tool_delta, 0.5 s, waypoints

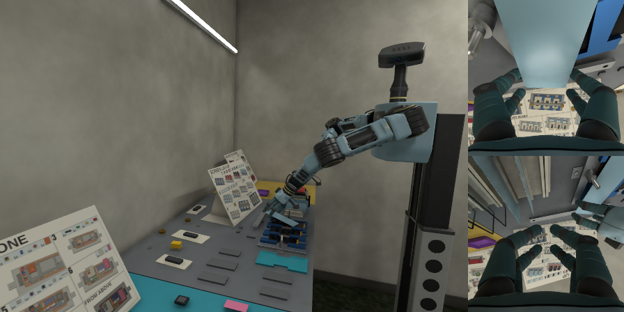R 335 375 1361, -65 75 5, -34 -22 -91, 11, tips 19 -14 131, 19 13 131, -19 14 131, -19 -14 131. L 202 466 1242, -50 83 25, -59 -11 -80, 69, tips 18 42 131, 19 -43 131, -19 -43 131, -19 43 131. Base. Camera 521, 0 15 99, 100 -2 0

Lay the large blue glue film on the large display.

R500500500500500500499m500500500 L523521488484503476498t500498500i500502500m500500500r500500500 B500500500
